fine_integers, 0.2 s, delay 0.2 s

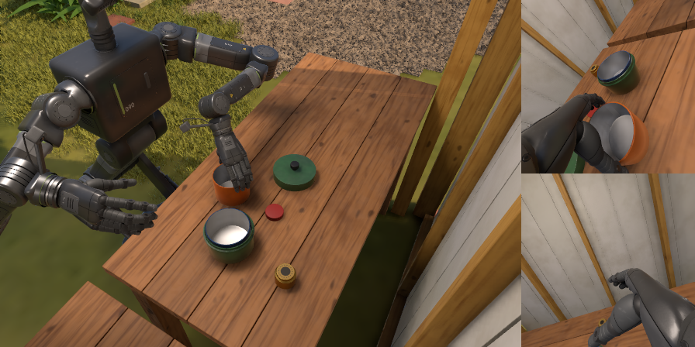R 474 -343 1238, 43 78 -46, 90 -37 22, 96, tips 15 -12 123, 21 106 124, 4 106 125, -13 107 122, -28 104 102. L 406 3 938, 0 0 -100, -86 50 0, 96, tips 15 19 118, 21 -115 118, 4 -119 117, -13 -120 113, -28 -117 93. Base. Camera 932 -595 1792, -38 56 -73, 84 54 -3
47375,-34335,123828,-18798,-14511,-13275,9600,1496,-1205,12306,2111,10565,12424,395,10633,12532,-1254,10669,12162,-2815,10437,10222,40644,282,93830,-15647,27193,11,9600,1541,1907,11837,2060,-11490,11758,395,-11873,11687,-1250,-12028,11316,-2810,-11665,9274,0,0,0

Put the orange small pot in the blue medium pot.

47395,-34347,123800,-18797,-14505,-13273,9600,1492,-1200,12307,2112,10562,12425,393,10631,12533,-1256,10666,12164,-2815,10434,10224,40876,139,93715,-15660,27213,-102,9600,1542,2683,11489,2156,-11971,11510,394,-11973,11700,-1250,-12058,11380,-2859,-11694,9244,9,-14,1
